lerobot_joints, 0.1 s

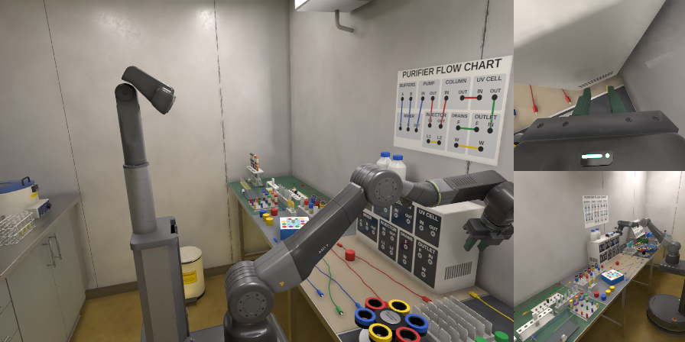R joints 6 60 27 29 86 -76, 803 -25 193, 17 47 -87, 94 -35 -1, 32. Torso joints 477. Base. Camera -92 -683 683, 26 94 -23, 96 -28 -4
{"j1.pos": 5.9, "j2.pos": 60.4, "j3.pos": 26.7, "j4.pos": 29.1, "j5.pos": 85.8, "j6.pos": -75.9, "grip.pos": 29, "t1.pos": 477.0, "forward.pos": 0.0, "left.pos": 0.0, "turn_left.pos": 0.0}

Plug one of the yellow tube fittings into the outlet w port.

{"j1.pos": 5.7, "j2.pos": 66.6, "j3.pos": 21.8, "j4.pos": 29.2, "j5.pos": 84.1, "j6.pos": -76.4, "grip.pos": 29, "t1.pos": 477.1, "forward.pos": 0.0, "left.pos": 0.0, "turn_left.pos": 0.0}
